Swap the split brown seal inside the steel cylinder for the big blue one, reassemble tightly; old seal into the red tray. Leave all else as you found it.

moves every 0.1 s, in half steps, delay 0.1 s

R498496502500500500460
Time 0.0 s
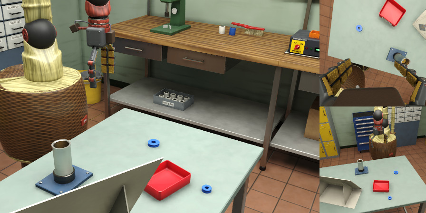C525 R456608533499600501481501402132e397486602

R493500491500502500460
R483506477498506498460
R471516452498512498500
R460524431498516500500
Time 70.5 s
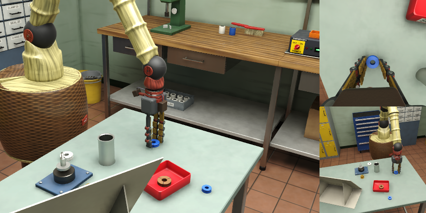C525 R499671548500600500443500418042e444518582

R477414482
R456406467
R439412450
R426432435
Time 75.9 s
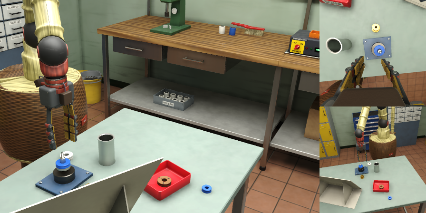C525 R429645501501600499443500418058e401501571

R481554583
R483554571
R488552553
R494542532
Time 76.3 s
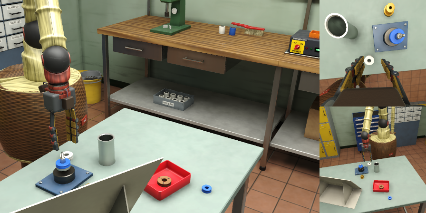C525 R425658519500600499443500418058e402502573

R497528514
R498512504
hold
R498496504
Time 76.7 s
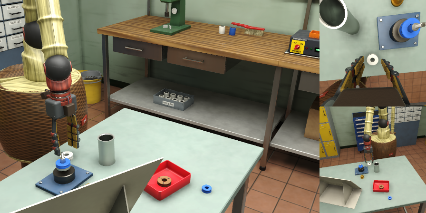C525 R425664521500600500443500418058e403504571

hold
R500498502
R500512502
R500528502500498500475
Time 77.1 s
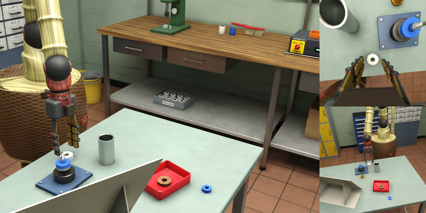C525 R425664522500600500443500418058e403504572

R500532502
R500522500500500500500
R498510504
R498502504
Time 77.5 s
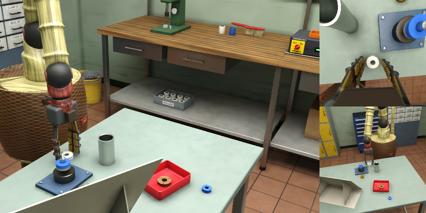C525 R425670521500600500444500417058e405508568

hold
hold
hold
hold
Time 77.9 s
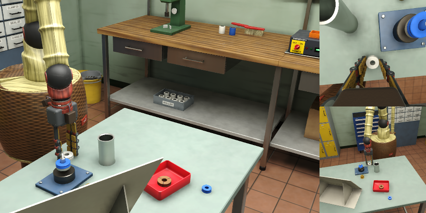C525 R425670522500600500443500418042e405508567

hold
R498476500
R501452492
R504428470
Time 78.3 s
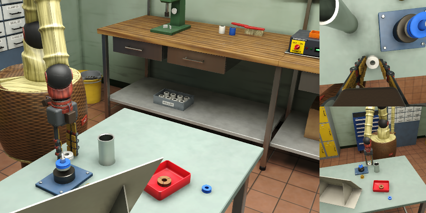C525 R425669522500600500444500417042e405508568

R509420449
R513420429
R515426421
R515428419
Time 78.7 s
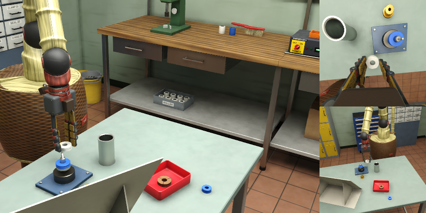C525 R427654512500600500444500417042e402502571

R513430421
R513442427
R510460435
R507486456
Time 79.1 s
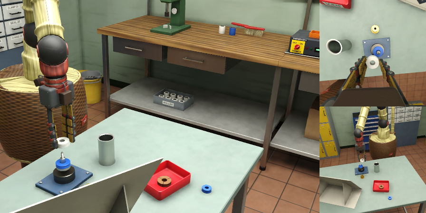C525 R431640493500600501444501417042e402502567

R503506480
R500510498
hold
hold
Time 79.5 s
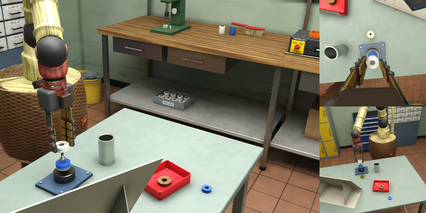C525 R432641489500600501444500417042e403504564

R498512502
R498528500
R498540502
R498540502
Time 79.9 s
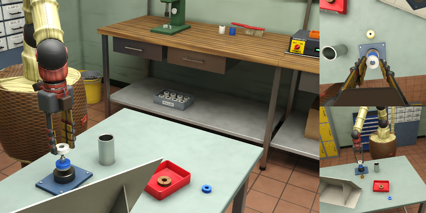C525 R431644489500600500444500417042e403505563

R498536504
R498526504498500500512
R498512502
hold
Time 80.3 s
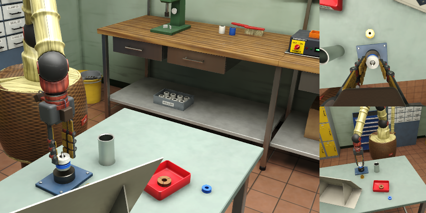C525 R431652489500600500444500417042e404509559

R498500502
hold
hold
hold
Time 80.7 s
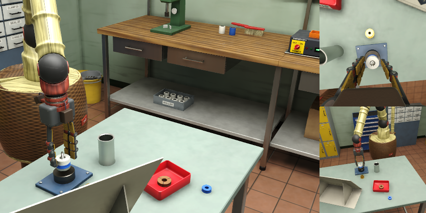C525 R431653489500600500444500417054e405509559

hold
R498476504500494500491
R500456502500490500500
R512438495500482500500
R527442488500478500500
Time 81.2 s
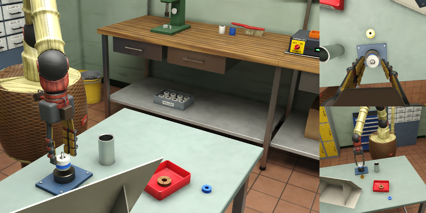C525 R432648489500600500447500415054e404506562

R548478475500476500500
R564526464500476500500
R571556461502476500500
R569562462500474500500
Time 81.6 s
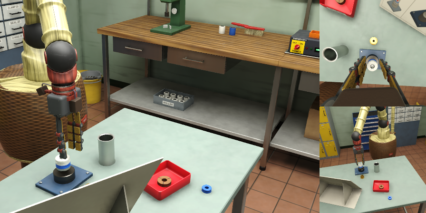C525 R440645484500600500461500408045e408509558

R554560471498474500500
R537554480498476498500
R519540491498480498500
R506526496498486498500
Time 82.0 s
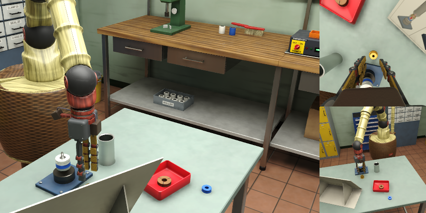C525 R452658477499600501478501402045e416521549

hold
R500500502498498500500
R500496502
hold
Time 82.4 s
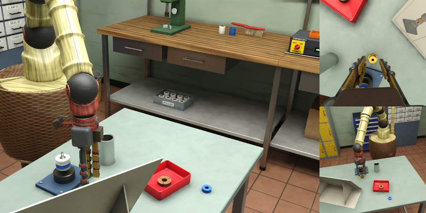C525 R453662476499600500484500401045e418523548

R498500502
R498514502
R498528502500500498474
R498532502
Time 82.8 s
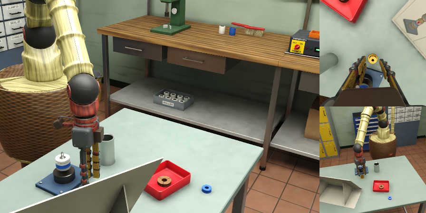C525 R453664476500600500484500401045e418525546

R498526502
R498512502
R498502504
hold
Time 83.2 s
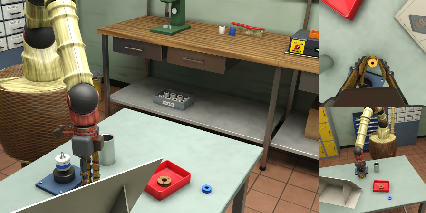C525 R453669476500600500484500401033e419527545

hold
hold
hold
R498478502500478500500
